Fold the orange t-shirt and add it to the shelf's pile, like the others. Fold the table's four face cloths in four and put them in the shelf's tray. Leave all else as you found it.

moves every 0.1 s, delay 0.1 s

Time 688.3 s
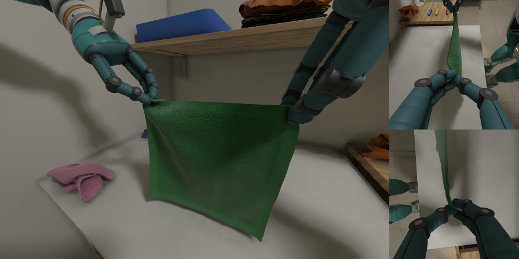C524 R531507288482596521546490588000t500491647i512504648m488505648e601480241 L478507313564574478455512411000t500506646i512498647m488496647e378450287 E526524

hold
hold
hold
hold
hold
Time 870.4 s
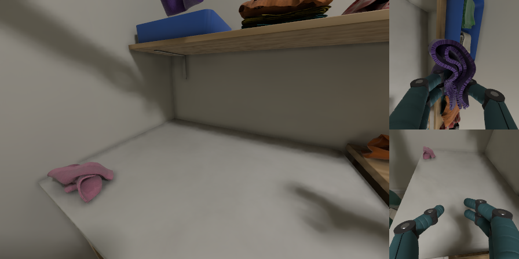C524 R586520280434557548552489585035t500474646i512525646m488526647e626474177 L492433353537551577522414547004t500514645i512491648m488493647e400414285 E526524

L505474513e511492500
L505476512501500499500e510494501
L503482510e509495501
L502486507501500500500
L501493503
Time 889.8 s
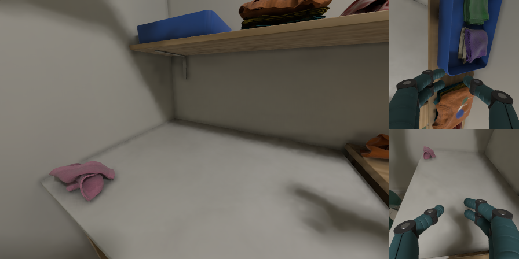C524 R587521281434557548552489585035t500474646i512525646m488526647e626474178 L500433374529577557533436569032t500525646i512476647m488476646e428413296 E526524

hold
hold
hold
hold
hold
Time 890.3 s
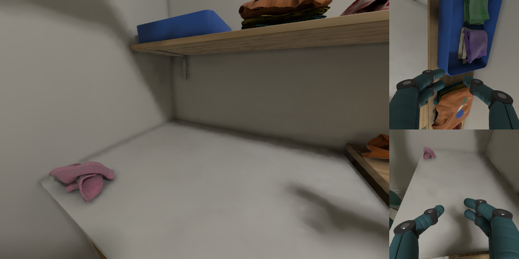C524 R587520280434557548552489585035t500474646i512525646m488526647e626474177 L500433373529577557533436569032t500525646i512476647m488476646e428413296 E526524

R494501501t500502500i500499500m500498500 L498500495500498499500t500498500i500502500m500501501
R487502502500500501500t500505500i500495500m500494500 L496500492499497497500t500495500i500505500m500504501
R480503504499500502500t500505500 L494500489498495496500m500504500
R475505505499501502500t500505500i500495500m500495500 L493501485498493495500t500496499i500503499m500503499
R471505505499501503500t500504499m500497499 L492501482498492494500t500490497i500508498m500508498
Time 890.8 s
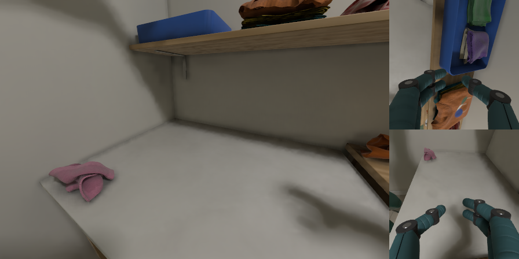C524 R580521281433556548552491585026t500478646i512521646m488521647e626476179 L498433369529576558526436572024t500521646i512480647m488479647e423412294 E526524

R470506505499501503500t500509497i500493498m500493498 L491501481497492494500t500499500i500501500m500502500
R470505506500501502500t500501500i500499500m500499500 L491501482497492494500t500502501
R470505506500501503500t500498501 L492502483498492494500m500498501
R471505505499501503500m500503501e499504513 L493502484498492493500e485497491
R471506504499500503500e499503514 L493503485497492493500
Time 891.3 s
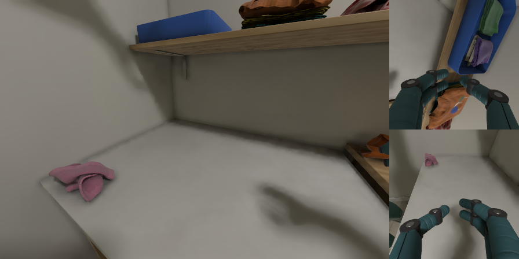C524 R563524284430553548554495584019t500481645i512518646m488518646e625479185 L494434359529575559507436577021t500520646i512482646m488482646e413411290 E526524

R472505504499500503500 L493502486497492494500
R473506505499501503500 L494503487497492494500
R474506505499501502500 L495503489497492494500
R475506504499501502500 L495502491497492494500
R476506503500500502500 L496502492496491493500
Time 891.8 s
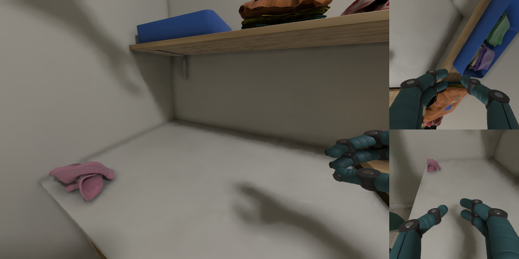C524 R548527286428551548555499583022t500480646i512518646m488519647e624482193 L490435352529575560487441580021t500520646i512481646m488481647e407411287 E526524

R476506503 L497503493495491492500
R476506503501500501500 L497504493495491492500
R477506503501500501500 L497505494495491492500
R477506502500499501500e496500518 L497506494494491491500
R477506503500499501500e495498519 L497506495494491491500
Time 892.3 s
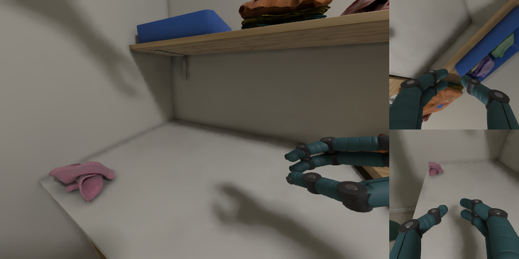C524 R535530287427549548555500584022t500480646i512518646m488519647e622484202 L489437348530575558465452580021t500520646i512481646m488481647e404413286 E526524

R478506503e495499519 L497507495494490492500
R478506502501500501500e494500518 L497507494494490492500
R478507501 L497509495494491492500
R479505502501499501500 L498507494495491491500
R479507502 L498510495495491491500
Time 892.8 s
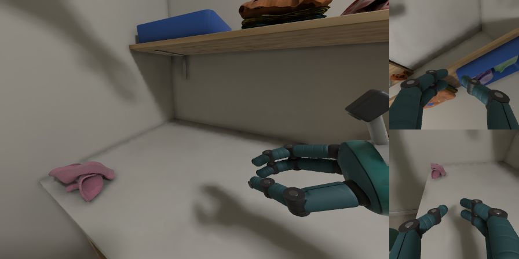C524 R522533289426547548554500584022t500480646i512518646m488519647e619485212 L487441345533576556444468576021t500520646i512481646m488481647e400414285 E526524

R479508502 L497510496494491492500
R480507502501500501500 L497509496494491492500
R480507502 L498510496495491492500
R480507501501499501500 L498510496495491491500
R480507501 L498510496494491491500e495502497
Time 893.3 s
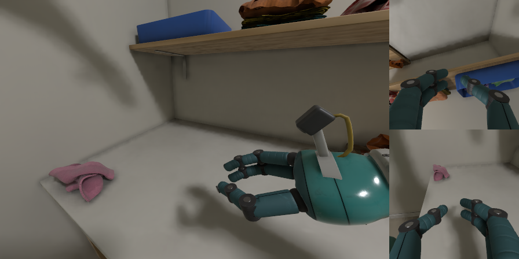C524 R511537289424545548553500585022t500480646i512518646m488519647e613498216 L486447343536577554427486567021t500520646i512481646m488481647e396417285 E526524

R481507502 L498510496494490492500
R481507502500500501500 L498510497495490492500
R482506502501499501500 L499510497495491491500
R482507501 L499511498494491491500
R482507501 L498511498494491492500
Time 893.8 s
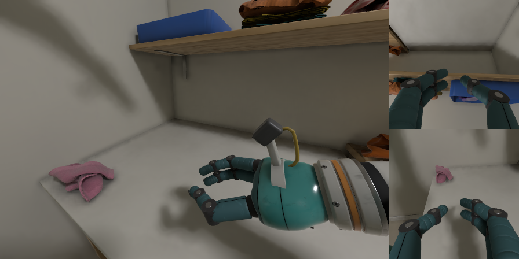C524 R501540290423543547552500585022t500480646i512519646m488519647e606508219 L485452341539576552416506554021t500520646i512481646m488481647e393419284 E526524

R482506502500500501500 L499511498494491492500
R483506502501499502500 L499511498494491492500
R484506502e488509506 L499510499495491492500
R484506502e487509506 L499509499495491491500
R484506503 L499510499494491491500
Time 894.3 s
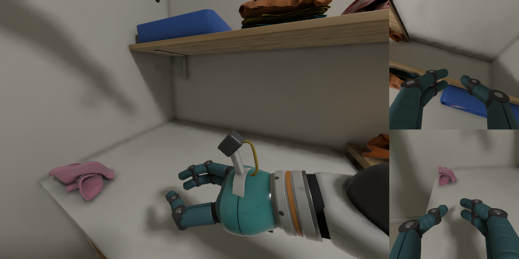C524 R491544292422541547551500586022t500480646i512519646m488519647e598515222 L485458340542575551410525537021t500520646i512481646m488481647e390422284 E526524

R484507502500500501500 L499510500493491493500
R484506503501499501500 L500509501491492494500
R485505503 L501508501490493494500
R486506503 L500508500490493494500
R485506503500500501500 L500508500490492494500
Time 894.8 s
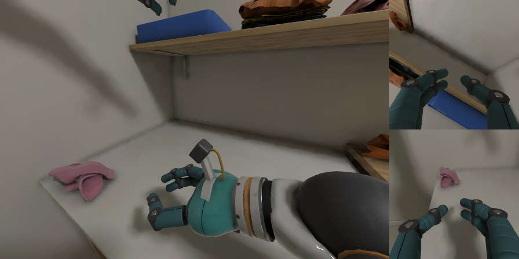C524 R482547293421540546550500586022t500480646i512519646m488519647e591520225 L485463340545577546411542517021t500520646i512481646m488481647e390424284 E526524

R485505503 L500508500490493494500
R485505502 L500509500490493494500
R485506503500499500500 L499509501490493495500
R486505503 L500508501490493495500
R486505503501500501500 L500509501490493494500
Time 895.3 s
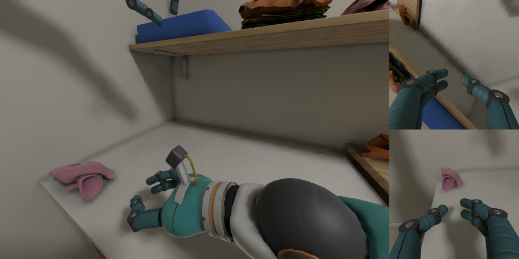C524 R474550295420539546550500587022t500480646i512519646m488519647e584524227 L484468340547580537415552496021t500520646i512481646m488481647e390425286 E526524

R486506502501500501500 L500509500489493494500
R486505502 L499509500489493494500
R487505503 L500509501490493494500e499500499
R487505503500499500500 L500509501490492494500
R487505503 L500508500490493495500
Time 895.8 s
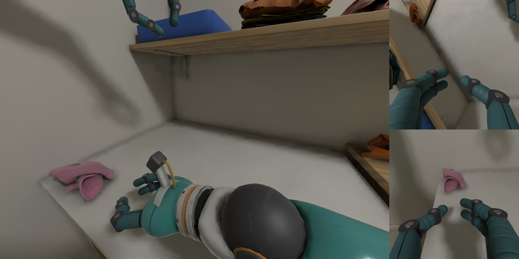C524 R466553296420538546549500587022t500480646i512519646m488519647e576527229 L484473340552581527424559473021t500520646i512481646m488481647e390426286 E526524

R487505503500500501500 L499509500490493495500
R487505502 L499509501490493494500
R488505502501499500500 L499509500490493494500
R488505503501499500500 L500509500490493494500
R488505504 L500509501490492494500
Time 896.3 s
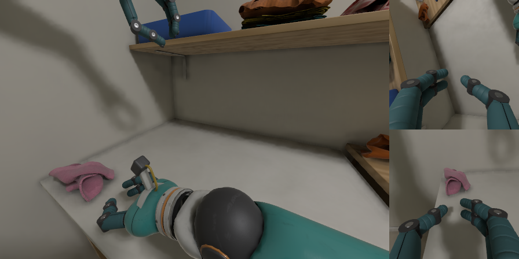C524 R459555298419537545548499588022t500480646i512519646m488519647e570528231 L484478340558579519435559452021t500520646i512481646m488481647e389429287 E526524

R488505503500500501500 L500509501490492494500
R489505503 L499509500490493495500
R489505503 L499509500490493495500
R489504503501499500500 L500509500489493494500
R489504503501499501500 L500510500489493494500
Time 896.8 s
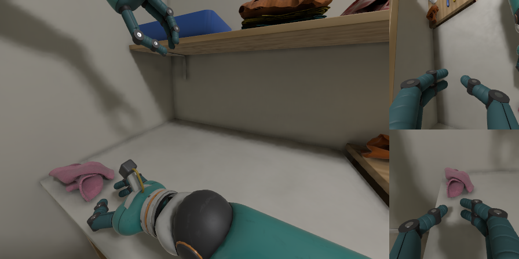C524 R453558299418536545548500588022t500480646i512518646m488519647e564529233 L484483340564576513449554432021t500520646i512481646m488481647e388432288 E526524

R490505503 L500510501490493494500
R490504503 L499509501490493494500
R491504504 L499508500490493494500
R491504504 L500509500491493495500
R493504503500499501500 L500509500492494495500
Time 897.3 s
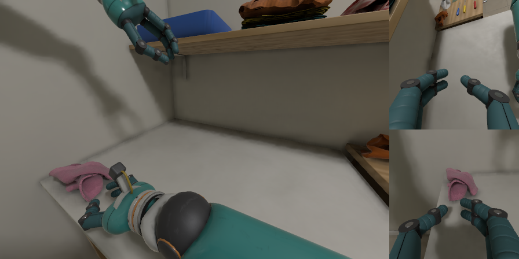C524 R447560301417535544547500588022t500480646i512519646m488519647e558528235 L484487340571570507465544417021t500520646i512481646m488481647e386435288 E526524

R494503502 L500507500493495496500
R496502502 L499504500495496497500
L499502500
R499500500 L500501500499500500500
hold
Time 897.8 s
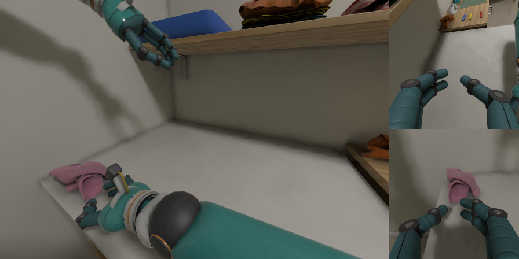C524 R445562302417534543546500589022t500480646i512519646m488519647e556527237 L484490340574567506473537411021t500520646i512481646m488481647e386436289 E526524

hold
Re501498502
Re502495505
Re503493507
Re503493507
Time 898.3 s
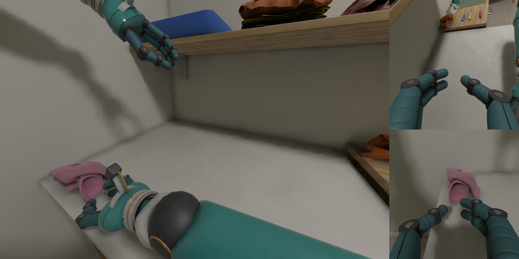C524 R445562302417534543546500589022t500480646i512518646m488519647e557525239 L484490340574567505473537411021t500520646i512481646m488481647e386436289 E526524

Rt500498500i500502500m500502500e502493506 Le501497499
R498499501502500499500
R496500501503501497500i500502500
R492502500504502495500
R488502500506503493500e483513490
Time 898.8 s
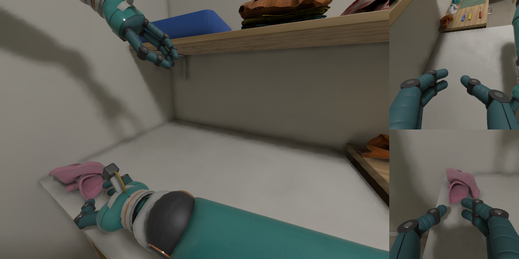C524 R443562302418535545547496588025t500478646i512520646m488521647e555526239 L484490340574567505473537411021t500520646i512481646m488481647e386436289 E526524

R487502501507503492500e480513489
R487501501507503492500e478513488
R487502501507504491500e477511488
R487503502508504491500e477508491
R486502502508503492500e478505493
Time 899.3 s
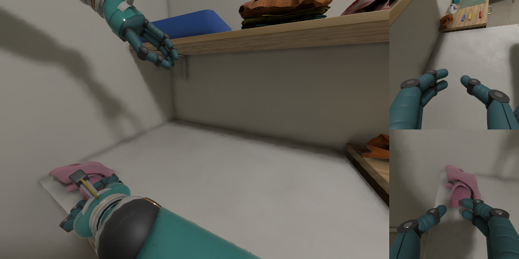C524 R437563303427541556551477583026t500478646i512521646m488521647e543532233 L484490340574567505473537411021t500520646i512481646m488481647e386435289 E526524

R487501501507503492500e478505493
R489501501506503493500e481504493
R492501500505502495500
R496500500503501497500
R498500500
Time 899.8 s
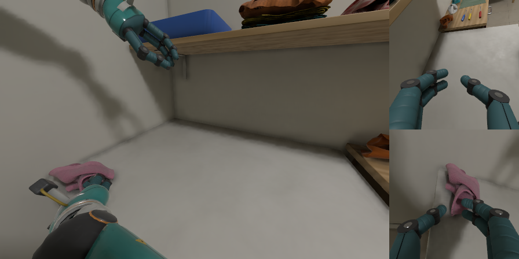C524 R431563304435542564551462577026t500478646i512521646m488521647e535533230 L484490340574567505473537411021t500520646i512481646m488481647e386435289 E526524

hold
hold
hold
Re502496505
R501500501e505491511
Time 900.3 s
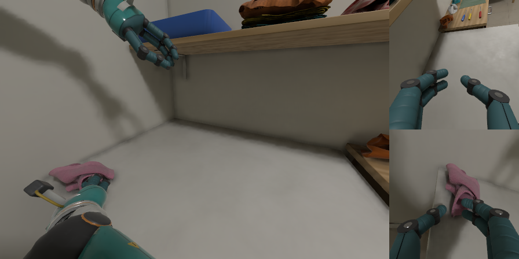C524 R431563304436542564551461577026t500478646i512521646m488521647e534533231 L484490340574567505473537411021t500520646i512481646m488481647e386435289 E526524

Re507488515
Re506487516
R500500501e504489513
R499500502e500493507
R498502502e497497503
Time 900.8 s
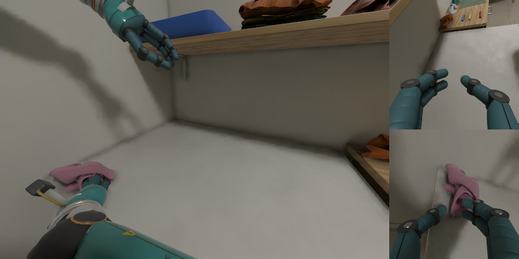C524 R431564304436542564551461577026t500478646i512521646m488521647e537527237 L484490340574567505473537411021t500520646i512481646m488481647e386435289 E526524

R497503503e496498503
R497503503e495497503
R497502504500501500500e495496503
R497501504e494497502
R497503503
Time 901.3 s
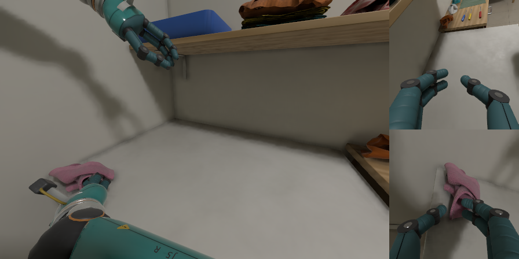C524 R429565306436542564551461577026t500478646i512521646m488521647e534526238 L484490340574567505473537411021t500520646i512481646m488481647e386436289 E526524

R497503503
R496503503
R496503504499500500500
R497503504e495494504
R497502503e496494505
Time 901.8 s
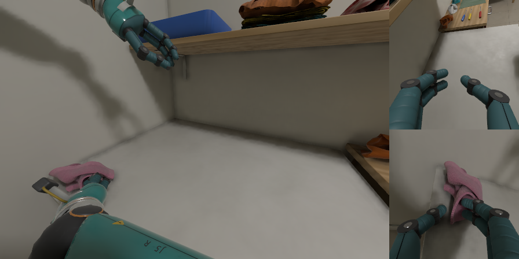C524 R427567308436543564551462577026t500478646i512521646m488521647e531524239 L484490340574567505473537411021t500520646i512481646m488481647e386435289 E526524

R498501503e497495503
R499501501e498498502
Re500499501
hold
hold
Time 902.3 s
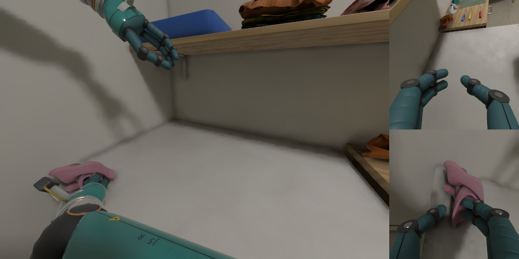C524 R426567309436543564551462577026t500478646i512521646m488521647e530523240 L484490340574567505473537411021t500520646i512481646m488481647e386436289 E526524

hold
Rt500504500i500496500m500496500
Rt500505500m500495500
Rt500505500i500495500m500495500
Rt500505500i500495500m500495500
Rt500505500i500495500m500495500
Rt500505500i500495500m500495500
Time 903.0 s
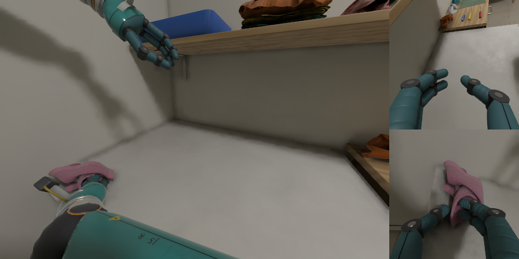C524 R426567309436543564551462577013t500485646i512514646m488515647e530523240 L484490340574567505473537411021t500520646i512481646m488481647e386435289 E526524

Rt500505500i500495500m500494500
Rt500505500i500495500m500494500
Rt500505500i500495500m500494500
Rt500505500i500495500m500494500
Rt500506500i500495500m500494500
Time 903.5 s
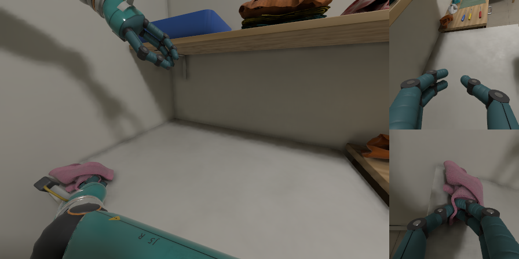C524 R426567309436543564551462577000t500491647i512508647m488508648e530523240 L484490340574567505473537411021t500520646i512481646m488481647e386435289 E526524

Rt500507499i500494500m500493499
Rt500502498i500493499m500492498
Rt500502498i500492499m500495498
Rt500509496i500494497m500492496
Rt500514495i500493496m500491496
Rt500517494i500492495m500489495
